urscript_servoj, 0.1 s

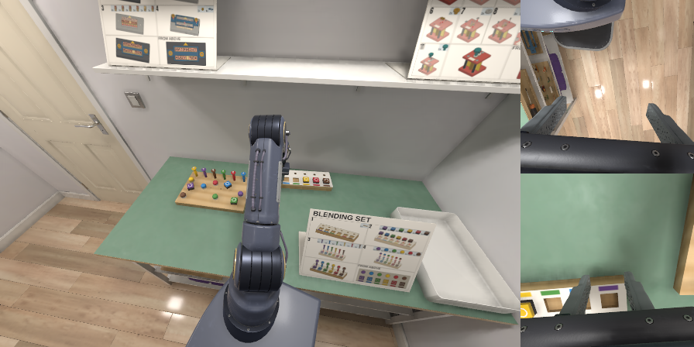R joints 65 34 -19 81 10 47 -12, 165 -686 907, 0 0 -100, 95 31 0, 46. L joints -7 -8 7 127 -20 67 23, 278 208 1109, 0 0 -100, 0 100 0, 110. Torso joints 590. Base. Head -67 46. Camera 2 -76 1606, 27 -64 -72, -92 -39 0
servoj([1.1297, 0.5966, -0.3353, 1.4144, 0.1669, 0.8162, -0.2152]) # right
rq_move(149) # right
servoj([-0.1279, -0.1408, 0.1205, 2.2213, -0.3506, 1.1723, 0.4018]) # left
rq_move(0) # left
set_torso([0.590])
set_base([0.000, 0.000, 0.0000])
set_head([-1.1706, 0.7970])

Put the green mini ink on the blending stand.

servoj([0.9929, 0.5571, -0.3606, 1.5294, 0.1294, 0.7542, -0.0946]) # right
servoj([-0.1273, -0.1409, 0.1195, 2.2212, -0.3498, 1.1719, 0.4002]) # left
set_head([-1.1693, 0.7968])
